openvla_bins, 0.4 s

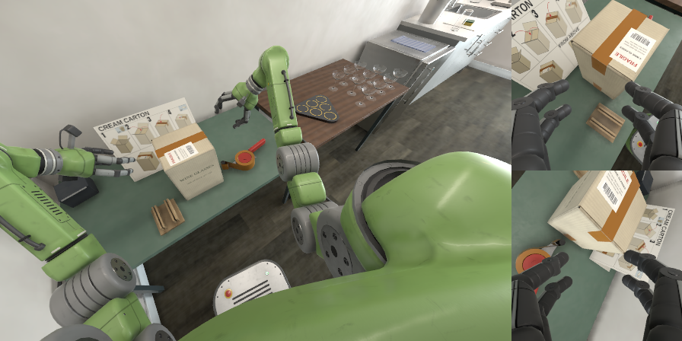R -108 -214 671, -64 43 63, -74 -57 -36, 69, tips 18 -43 146, 18 43 147, -18 43 147, -18 -42 146. L -436 -29 541, 22 -6 97, 94 29 -19, 70, tips 18 43 147, 18 -43 147, -18 -43 147, -18 43 147. Base. Head -24 55. Camera 779, 0 -57 -82

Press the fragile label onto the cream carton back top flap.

done
